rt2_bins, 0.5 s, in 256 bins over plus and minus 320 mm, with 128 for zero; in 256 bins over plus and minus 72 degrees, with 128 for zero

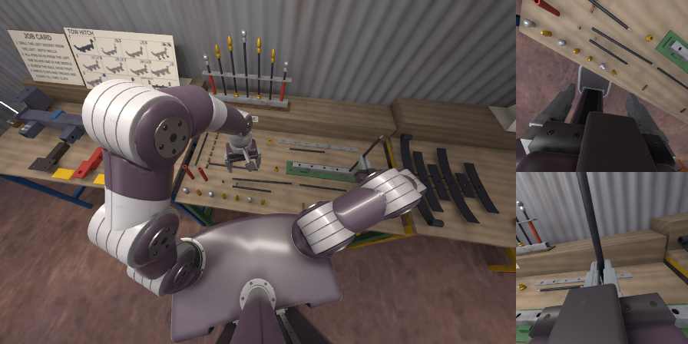R 369 -611 181, 97 -25 1, -25 -97 0, 11. L 350 -29 335, 0 0 -100, 0 -100 0, 94. Base. Camera 6 -16 902, 48 -9 -87, -19 -98 0

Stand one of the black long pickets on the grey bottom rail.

0 128 128 123 128 128 128 255 128 128 128 128 128 128 0 128 128 128
